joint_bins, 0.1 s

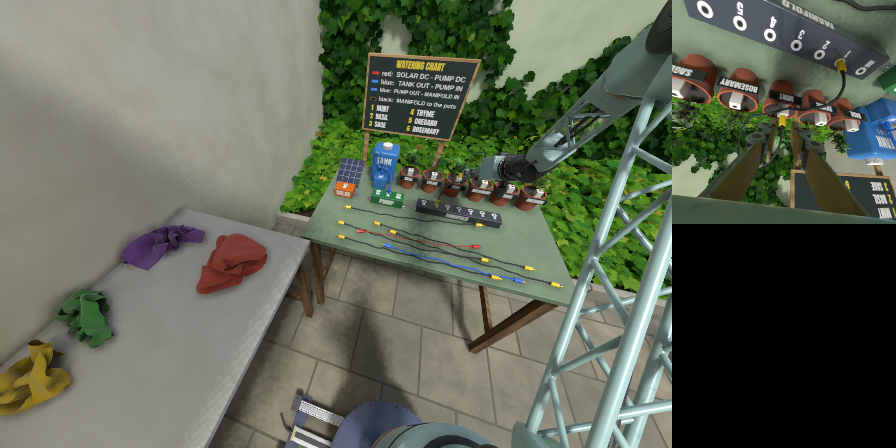R joints 11 48 99 123 26 -140, 1073 -75 193, 74 23 -63, -26 97 6, 26. Torso joints 152. Base. Camera 56 235 782, 65 22 -73, 31 -95 0

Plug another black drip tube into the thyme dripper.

129 121 133 107 125 159 38 128 128 128 128
